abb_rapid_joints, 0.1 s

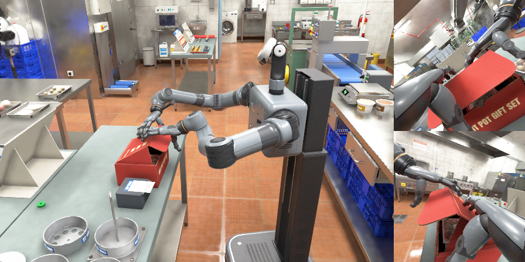R joints 29 58 -14 100 107 -68 -15, 574 -193 157, -17 49 -85, 67 69 27, 96, tips 17 -36 108, 32 129 107, 6 131 107, -20 130 104. L joints 79 46 -86 123 19 -76 97, 553 -61 172, 37 -9 -92, -90 20 -38, 96, tips 17 37 106, 32 -130 106, 6 -131 108, -20 -130 104. Torso joints 594. Base. Camera 527 1230 852, -10 -90 -43, -99 12 -2
T_ROB_R: MoveAbsJ [28.8,57.8,-13.5,100.3,107.2,-67.7,-15.2], vmax, fine, tool0;
T_ROB_R: g_MoveTo 96.0;
T_ROB_R: Set_thumb [16.8,-35.6,107.8];
T_ROB_R: Set_index [31.7,129.1,107.0];
T_ROB_R: Set_middle [5.6,130.9,107.4];
T_ROB_R: Set_ring [-20.4,130.2,104.4];
T_ROB_L: MoveAbsJ [78.8,45.6,-85.5,122.8,18.9,-75.8,96.6], vmax, fine, tool0;
T_ROB_L: g_MoveTo 96.0;
T_ROB_L: Set_thumb [16.7,37.0,106.1];
T_ROB_L: Set_index [31.9,-130.2,106.3];
T_ROB_L: Set_middle [5.6,-131.2,107.6];
T_ROB_L: Set_ring [-20.5,-130.4,104.2];
Set_torso [594.4];
Set_base [0.0,0.0,0.0];

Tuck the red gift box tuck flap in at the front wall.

T_ROB_R: MoveAbsJ [28.3,58.3,-13.6,101.6,106.5,-67.1,-14.0], vmax, fine, tool0;
T_ROB_R: Set_thumb [16.7,-38.0,105.9];
T_ROB_R: Set_index [31.7,128.1,107.1];
T_ROB_R: Set_middle [5.6,131.5,107.7];
T_ROB_R: Set_ring [-20.3,130.8,103.6];
T_ROB_L: MoveAbsJ [79.4,45.5,-84.6,120.7,21.3,-73.8,94.6], vmax, fine, tool0;
T_ROB_L: Set_thumb [16.7,37.1,106.1];
T_ROB_L: Set_index [31.4,-129.3,107.1];
T_ROB_L: Set_middle [5.6,-130.9,107.3];
T_ROB_L: Set_ring [-20.7,-131.0,104.1];
Set_base [0.1,0.0,0.0];
